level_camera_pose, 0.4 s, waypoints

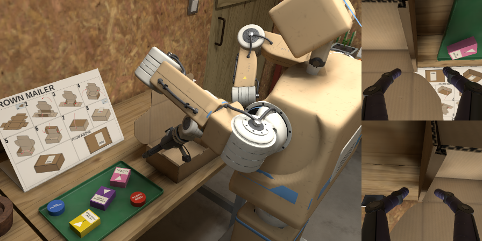R 142 726 1087, -53 73 44, -64 0 -77, 49, tips 0 -33 146, 0 32 147. L -30 700 904, -50 74 45, -66 1 -75, 81, tips 0 49 146, 0 -48 147. Base. Camera 1603, 4 54 84, 100 -8 0
R536682522447573544436500423049t500500500i500500500 L492675476450574545434501425081t500500500i500500500 B500500500

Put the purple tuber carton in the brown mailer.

R539666524445581517437472428050i500501500 L467678450468593520454503411086t500502500i500497500
